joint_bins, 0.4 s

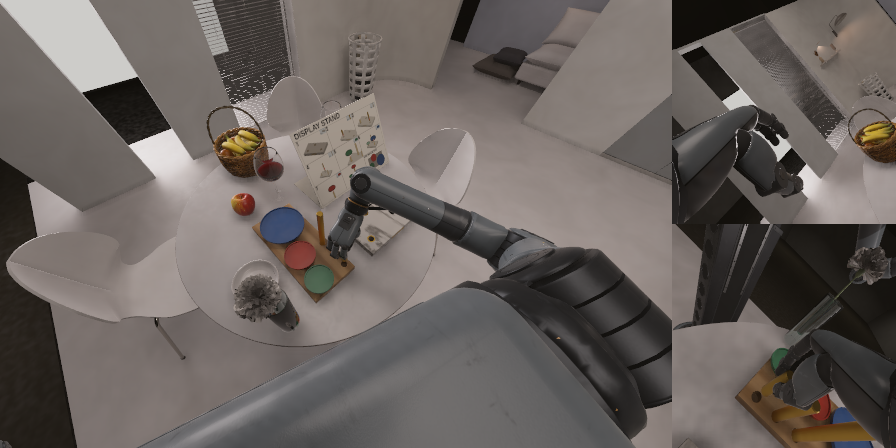R joints 10 50 -25 115 89 -89 -79, 389 -183 852, -2 5 -100, -50 87 5, 11, tips 16 33 123, 25 59 125, 6 62 124, -13 55 121. L joints 19 43 17 122 46 -67 5, 614 361 1238, 61 -9 -79, -77 19 -61, 60, tips 17 -9 124, 27 -85 125, 6 -85 125, -16 -85 121. Torso joints 705. Base. Head -24 55. Camera 116 -29 1448, 52 -23 -82, -41 -91 0

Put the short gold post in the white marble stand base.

122 136 137 125 135 125 118 0 128 128 128 128 128 128 128 128 128 128 128 128 128 128 128 128 128 128 128 160 128 128 128 128 128 128 128 128 128 128 128 128 128 128 128 128 128 128
